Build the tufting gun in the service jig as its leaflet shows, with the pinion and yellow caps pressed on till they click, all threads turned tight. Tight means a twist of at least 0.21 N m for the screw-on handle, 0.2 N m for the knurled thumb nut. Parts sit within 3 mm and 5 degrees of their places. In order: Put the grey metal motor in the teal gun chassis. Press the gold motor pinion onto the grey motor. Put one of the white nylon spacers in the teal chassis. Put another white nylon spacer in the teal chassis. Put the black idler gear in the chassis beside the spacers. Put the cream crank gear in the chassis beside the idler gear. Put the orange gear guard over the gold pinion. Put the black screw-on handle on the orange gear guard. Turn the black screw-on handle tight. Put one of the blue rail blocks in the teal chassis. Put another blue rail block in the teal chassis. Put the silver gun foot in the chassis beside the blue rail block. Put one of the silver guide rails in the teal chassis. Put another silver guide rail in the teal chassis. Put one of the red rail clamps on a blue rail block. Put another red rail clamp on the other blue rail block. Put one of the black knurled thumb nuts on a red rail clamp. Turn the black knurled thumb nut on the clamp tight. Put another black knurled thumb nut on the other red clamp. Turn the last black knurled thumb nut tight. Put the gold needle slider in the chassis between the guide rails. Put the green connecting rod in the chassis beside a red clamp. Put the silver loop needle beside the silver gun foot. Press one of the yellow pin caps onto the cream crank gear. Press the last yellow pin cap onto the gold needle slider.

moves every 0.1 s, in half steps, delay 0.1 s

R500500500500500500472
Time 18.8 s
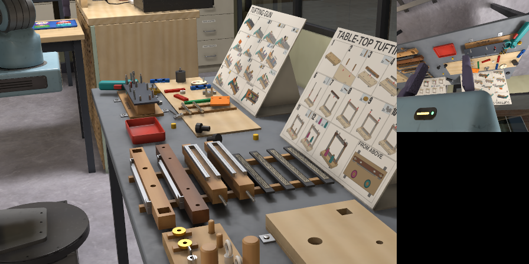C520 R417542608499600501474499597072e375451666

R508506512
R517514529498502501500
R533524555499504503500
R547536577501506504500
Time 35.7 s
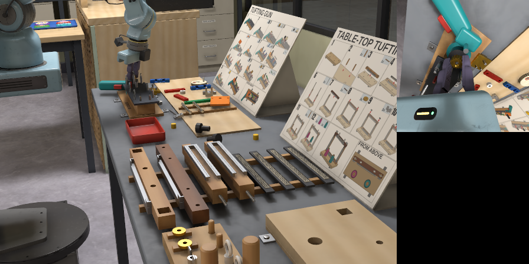C520 R448604679481598510550501587020e428479683

hold
R500500500
hold
hold
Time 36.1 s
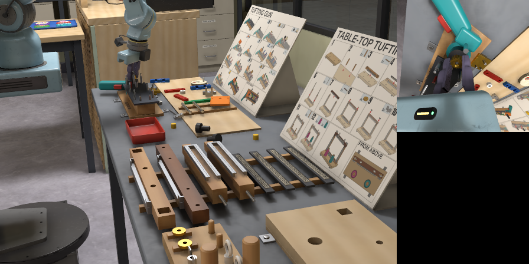C520 R448604679481598510550501587020e428479683

R500500500500500500510
R500500500500500500505
hold
hold
R500494500
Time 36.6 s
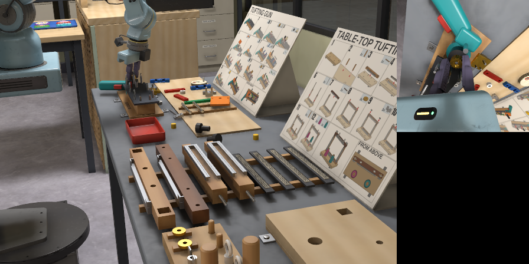C520 R448604679481598510550501587025e428479683

R500480500
R506462501500498500500
R517446500500496500500
R542454498500492500500
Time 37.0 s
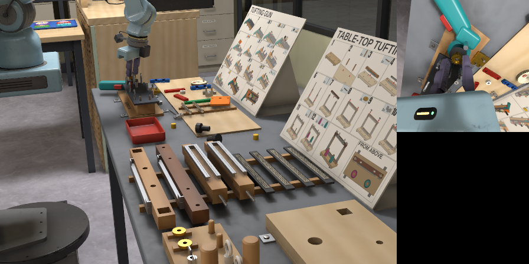C520 R448600679481598510550501587025e425476684

R575484497500484500500
R600512495500480500500
R612524494500480500500
R608530495502480499500
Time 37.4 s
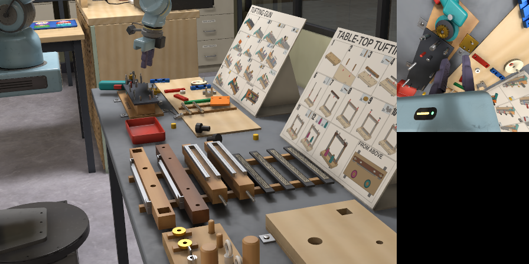C520 R463595679480598508540501592025e428478685

R602534493502480499500
R583538494500484500500
R548542496499492498500
R522540500499496498500
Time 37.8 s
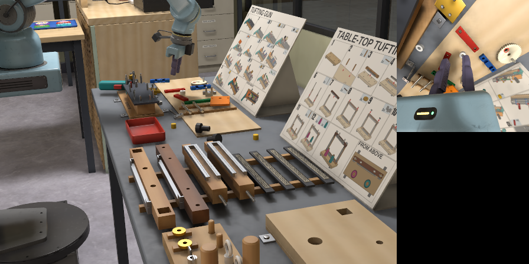C520 R483601677479598506528500596025e439493684

R507528500
R503516501
hold
hold
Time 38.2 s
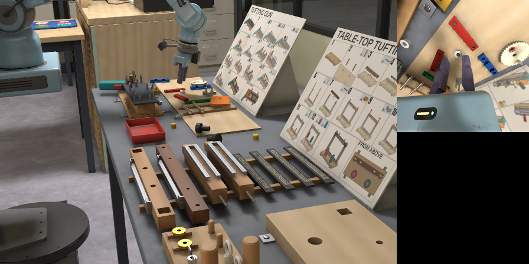C520 R487609677479598504525501597025e443499684

hold
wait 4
R503516498
R505530497502500499500
R503536498
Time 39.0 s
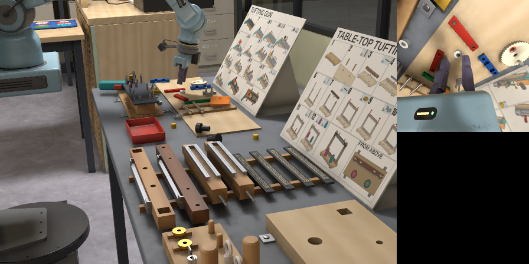C520 R488610677479598505525501597025e443500684

R502532499500500500484
R502520499
R499506496
hold
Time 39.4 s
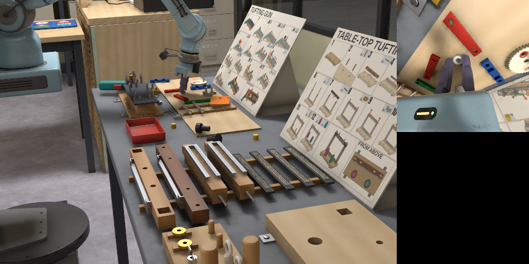C520 R488616677479598505526500597017e446505683

hold
hold
R498474501
R490448500500502500500
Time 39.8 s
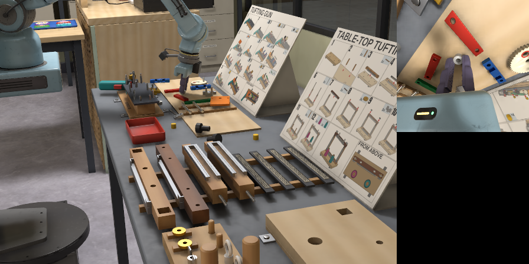C520 R488616676479598505526500597016e445505683

R461430495500508500500
R428426491501514502500
R404428488501518502500
R392436487500522500500
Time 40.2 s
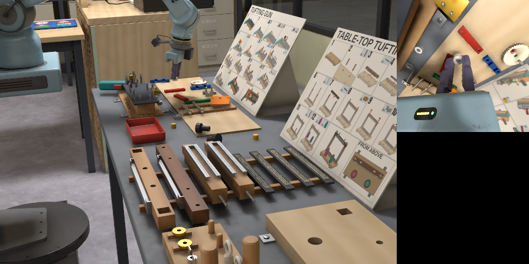C520 R480602675480598506531500595016e437491683

R389442486500522500500
R396450486499520503500
R420480489499516503500
R449510493501510502500
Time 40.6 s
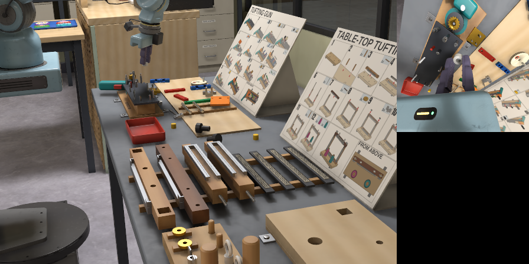C520 R457590672481598509546500589016e421473681

R476524497
R492520498500502500500
R500510500
R500504500
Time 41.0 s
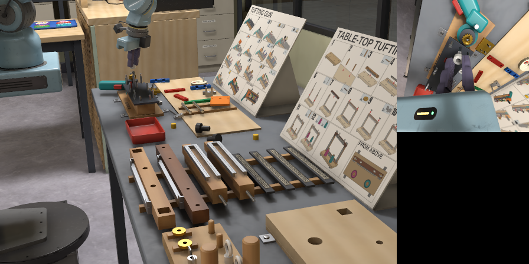C520 R450593671481598511550500587016e420472680

hold
R500500500
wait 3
R500502500
R500504500
R500508500
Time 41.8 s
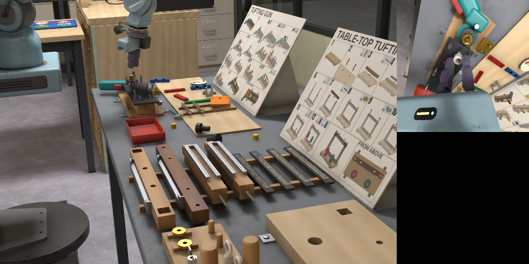C520 R450593671482598510550500587016e421472680

R500510500
R500512500
R500512500
R500512500
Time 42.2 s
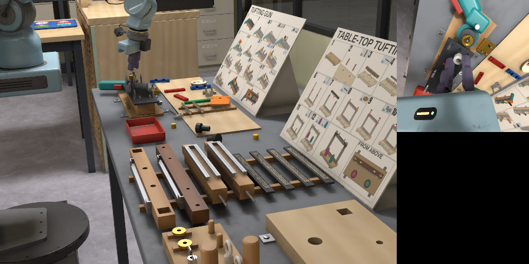C520 R450595671481598511550500587016e422474679

R500510500
R500510500
R500512500
R500512500
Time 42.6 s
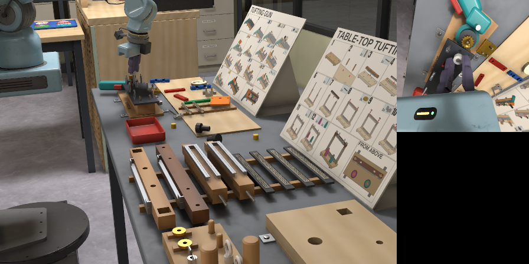C520 R450598671482598511550500587016e424475679

R500512500
R500510500
R500510500
R500512500
